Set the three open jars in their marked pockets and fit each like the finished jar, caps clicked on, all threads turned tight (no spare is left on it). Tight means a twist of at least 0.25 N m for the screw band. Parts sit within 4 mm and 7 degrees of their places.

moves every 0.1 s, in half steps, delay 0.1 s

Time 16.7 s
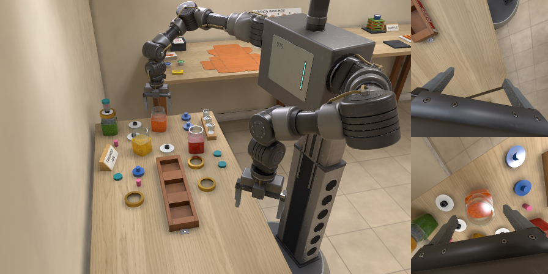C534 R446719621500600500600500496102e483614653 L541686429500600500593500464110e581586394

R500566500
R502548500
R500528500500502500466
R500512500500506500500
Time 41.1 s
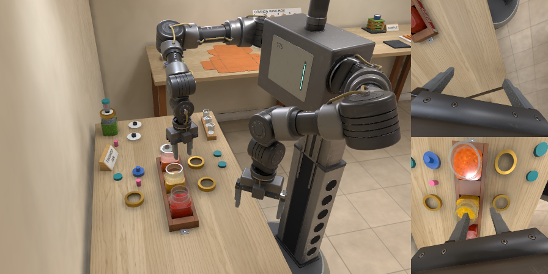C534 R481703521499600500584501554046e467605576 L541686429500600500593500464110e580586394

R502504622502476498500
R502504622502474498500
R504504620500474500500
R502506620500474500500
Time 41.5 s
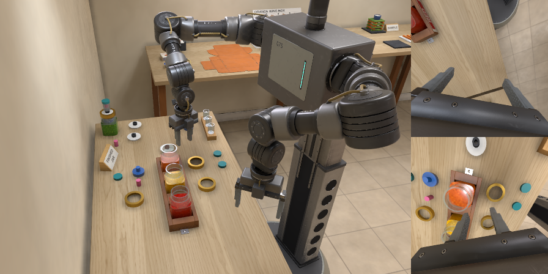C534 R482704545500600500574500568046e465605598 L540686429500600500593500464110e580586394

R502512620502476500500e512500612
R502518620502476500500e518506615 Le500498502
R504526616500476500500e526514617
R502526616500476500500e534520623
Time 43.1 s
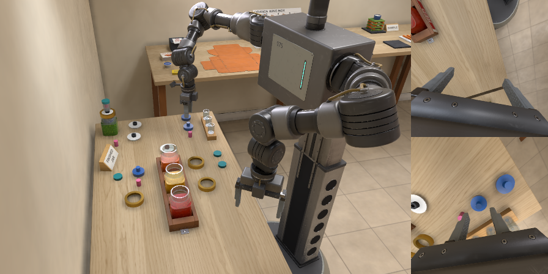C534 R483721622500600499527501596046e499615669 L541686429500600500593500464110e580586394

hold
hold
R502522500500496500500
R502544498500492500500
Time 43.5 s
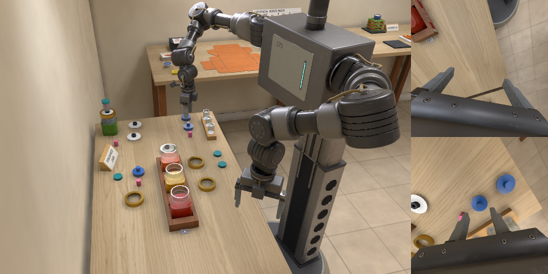C534 R483721622500600500526501596046e498616669 L541686429500600500593500464110e580586394

R502560498
R500558498
R500548500500498500500
R500534500500500500467
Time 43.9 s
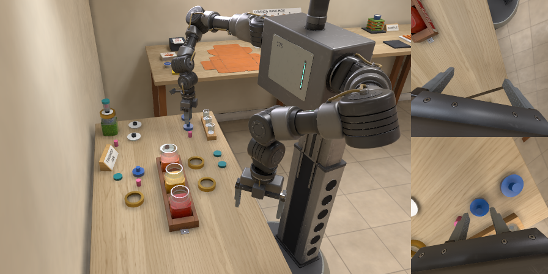C534 R483733621500600500523500597046e495620664 L540686429500600500593500464110e580586394

R500518500500504500500
R502506500500508500500
hold
hold
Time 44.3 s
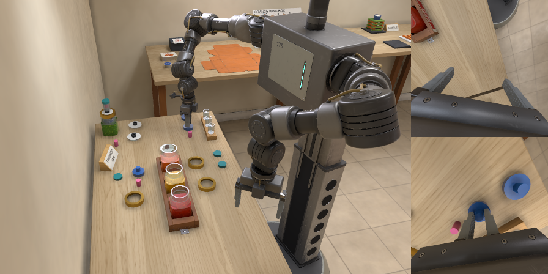C534 R483736622500600500526500597017e494622664 L541686429500600500593500464110e580586394

R500498500500500500494
hold
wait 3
R500466496
R498434488500498500500
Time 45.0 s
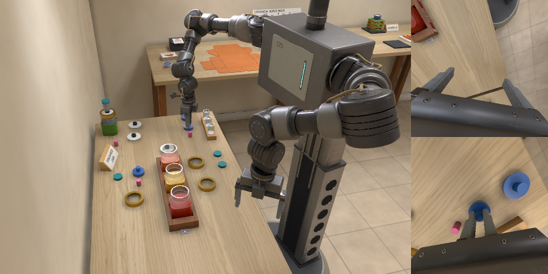C534 R483736622500600500526500597017e494621664 L541686429500600500593500464110e580586394

R491414460500490502500
R486422429500482500500
R481436403502476500500
R478450391502474498500
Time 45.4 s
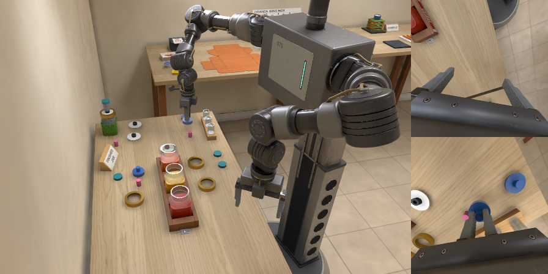C534 R481720613499600499518501598017e490616661 L541686429500600500593500464110e580586394

R476456385500472500500
R476458385500472500500
R480458387500472500500
R480458387500472500500
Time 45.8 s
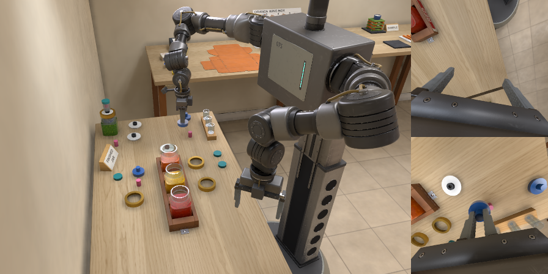C534 R477712590500600500500500600017e476614641 L540686429500600500593500464110e580586394

R480458387500472500500
R478458387500472500500e458470392
R478460387500470500500
R476464387500470500500e472460391
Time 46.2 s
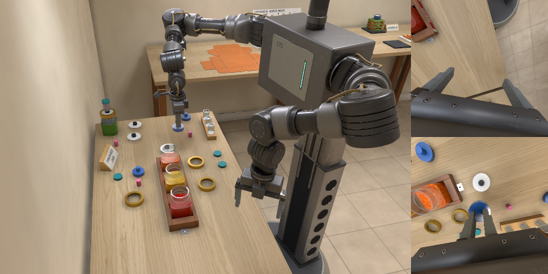C534 R473704568500600500480500598017e468609620 L540686429500600500593500464110e580586395

R478470385498470500500e482460381
R478478385498472500500e488466386
R481488401500476500500
R485492421500482500500
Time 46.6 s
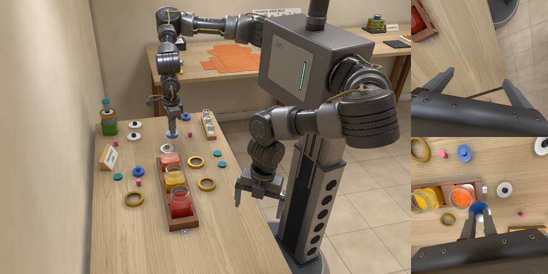C534 R468698546500600500461500592017e465603598 L541686429500600500593500464110e580586395

R490496456500488502500
R496498486498496502500
hold
hold
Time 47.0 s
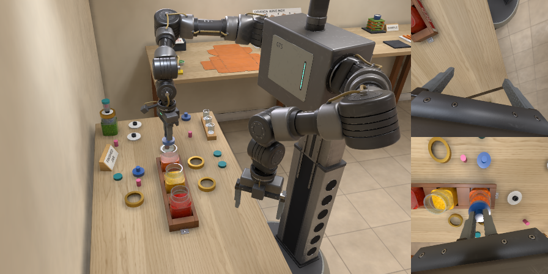C534 R467698537499600500455500589017e465603593 L540686429500600500593500464110e580586394

hold
R500520502
R502540502
R502546504
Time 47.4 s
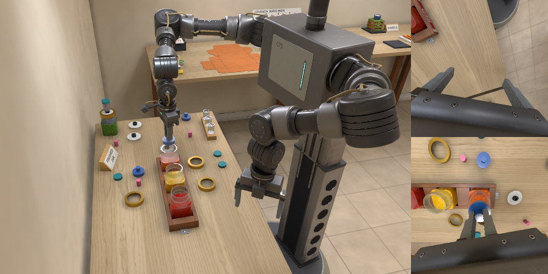C534 R467700538500600500455500589017e465606593 L541686429500600500593500464110e580586394

R500534502500500500500
R500532502
R500538500
R502544500
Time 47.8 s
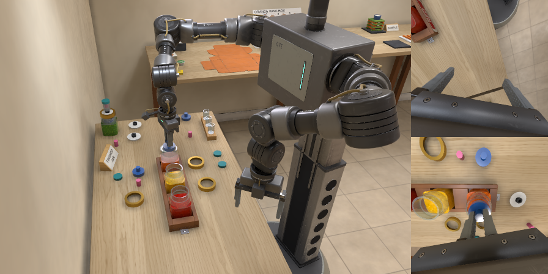C534 R467708539500600500455500589017e465611592 L540686429500600500593500464110e580586394

R500544500
R500536500
R500528500
R500514500
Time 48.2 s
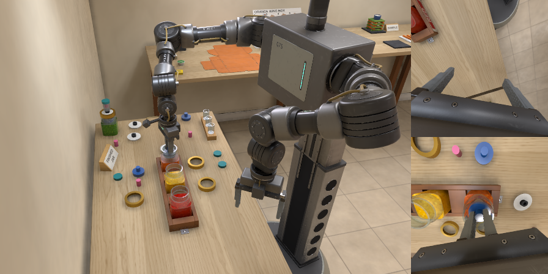C534 R467716538500600500455500589017e465616591 L540686429500600500593500464110e580586394

hold
hold
hold
R500500500500500500510
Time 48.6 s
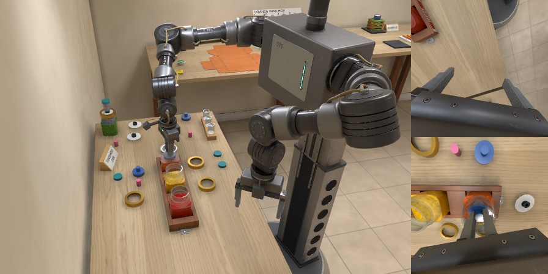C534 R467717538500600500455500589017e465617591 L541686429500600500593500464110e580586394

R500500500500500500507
hold
hold
R502496500
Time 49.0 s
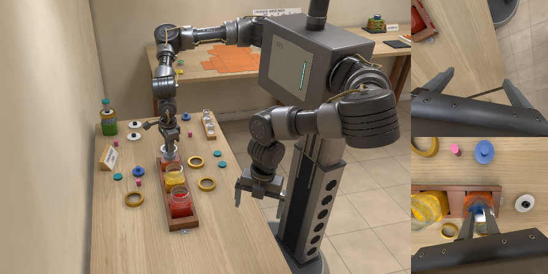C534 R467717538500600500455500589024e465617591 L541686429500600500593500464110e580586394

R500470500
R496440506
R479428527e497444536
R460438553500498500526e498448558
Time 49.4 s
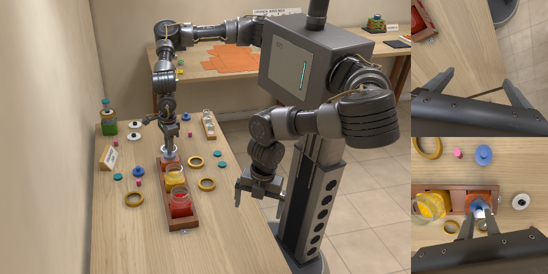C534 R465708540499600500455500589024e465610594 L540686429500600500593500464110e580586394

R443468576e502468572
R433494586500496498500
R431516590
R431524588500498500500
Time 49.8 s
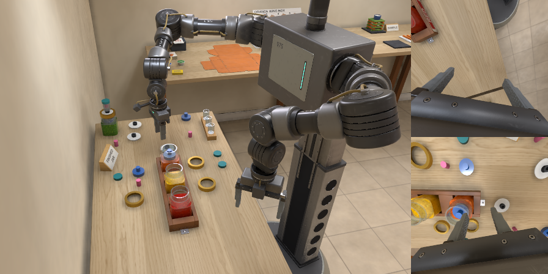C534 R453705556500600500453500588050e465607608 L541686429500600500593500464110e580586394

R433532586500498502500
R433536586
R433538586502496500500
R433540586e507516522
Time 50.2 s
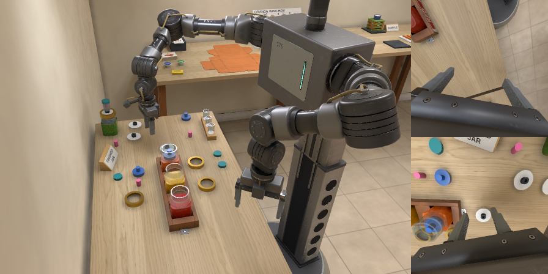C534 R440712572500600500452500588050e467610617 L541686429500600500593500464110e580586394

R433540586
R433538584500498502500
R433538584
R437538582500496502500
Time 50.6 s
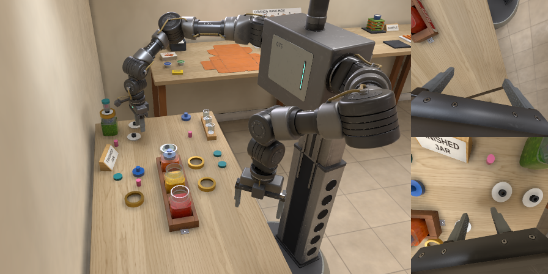C534 R427720589500600500451500587050e468615619 L540686429500600500593500464110e580586394

R446532570e504540494
R458524553
R477514529
hold
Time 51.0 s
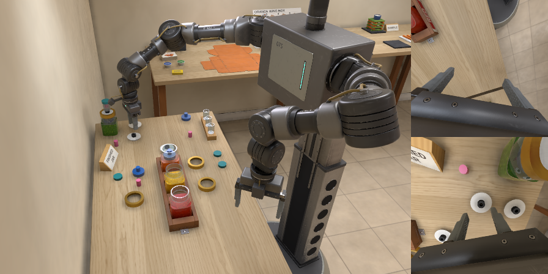C534 R418725600500600500449500586050e468622617 L540686429500600500593500464110e580586394

hold
hold
hold
R500522498500496500500
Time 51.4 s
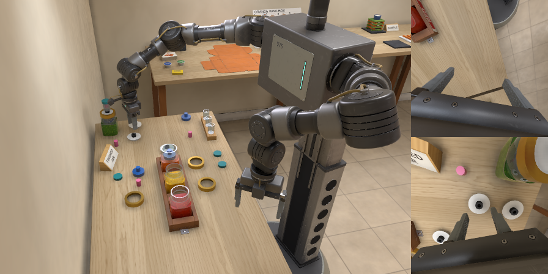C534 R418725600500600500449500586050e468622617 L541686429500600500593500464110e580586394

R500544498500494500500
R502558498500494500500
R500554498500496500500
R500546500
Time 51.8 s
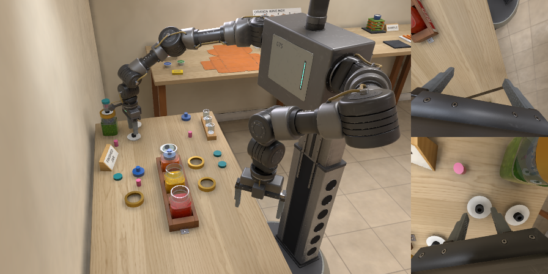C534 R418734600500600500446500584050e468629613 L540686429500600500593500464110e580586394

R502532500500500500467
R502518500500504500500
R500506500500508500500
R500500500
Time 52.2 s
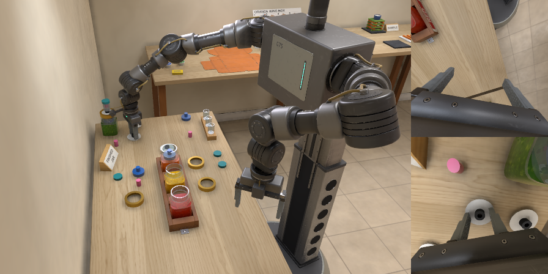C534 R418739600500600500448500586027e469633610 L541686429500600500593500464110e580586394

hold
hold
hold
R500500500500500500496
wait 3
R502468498
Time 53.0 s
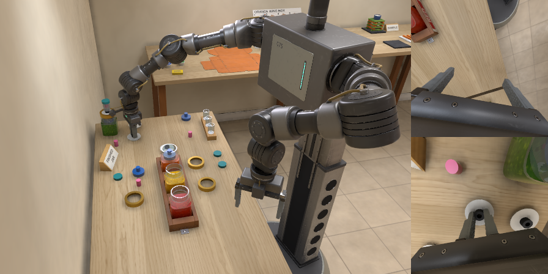C534 R418739600500600500449500586020e469633610 L541686429500600500593500464110e580586394

R506436494500498500500
R519416475500490502500
R540418451500482500500
R556430430500476500500
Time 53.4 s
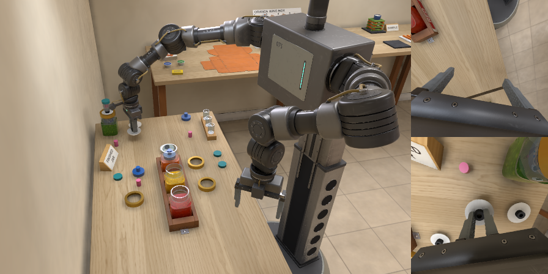C534 R421725595499600500444499583020e468621618 L540686429500600500593500464110e580586394

R563444420500472498500
R565454416500472498500
R565456416500470498500
R567456416500470498500e493464478 Le500502500
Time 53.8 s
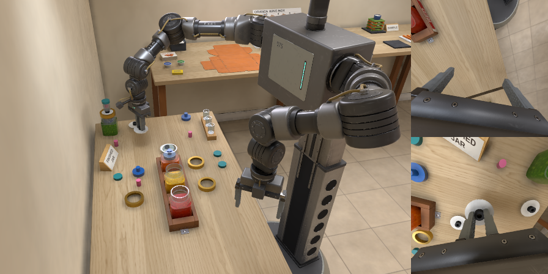C534 R434715580499600500430499571020e468613619 L540686429500600500593500464110e580586394

R567454416498470498500e493464470 Le500504500
R567454416500472500500e491468466
R567456416500470500500e494474456
R567462414500470500500e492472448
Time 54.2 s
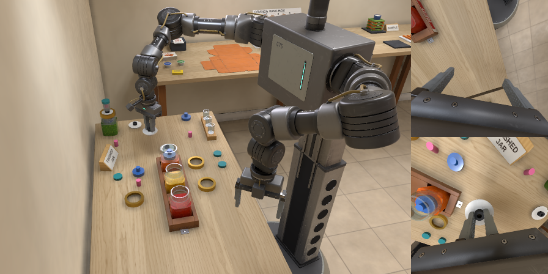C534 R447706563499600500416499555020e466606612 L541686429500600500593500464110e580586394

R567470414500470498500
R569478412500470498500
R569486414500470498500
R561490424500472500500
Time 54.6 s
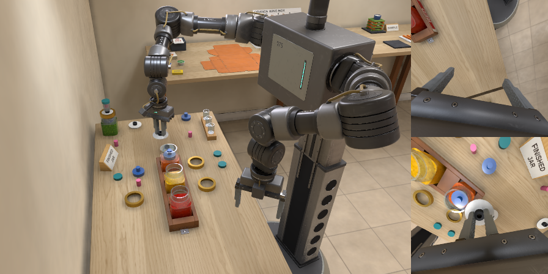C534 R460701546500600500407500537020e465603599 L541686429500600500593500464110e580586394

R546494442500478500500
R525498467
R510500488
hold
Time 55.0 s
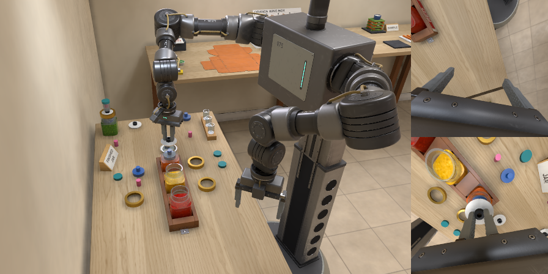C534 R467701538500600500404500528020e465603592 L541686429500600500593500464110e580586394

hold
hold
R500520500
R500540500500498500500
